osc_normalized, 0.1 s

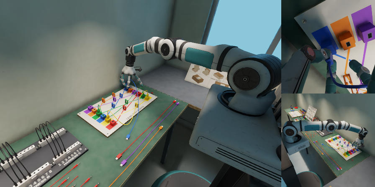R 737 -276 818, 1 15 -99, -9 98 15, 36, tips 0 -7 145, 110 -35 130, 27 43 147, -5 18 149, -74 -24 147. Base. Camera 162 532 1367, 41 -74 -54, -85 -52 7

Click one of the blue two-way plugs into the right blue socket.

[0.000, 0.000, 0.000, 0.000, 0.000, 0.000, 0.73, 0.000, -0.053, 0.019, 0.000, 0.000, 0.000, -0.008, -0.036, 0.000, -0.027, 0.078, 0.030, 0.000, 0.000, 0.000, 0.000, 0.000, 0.000]
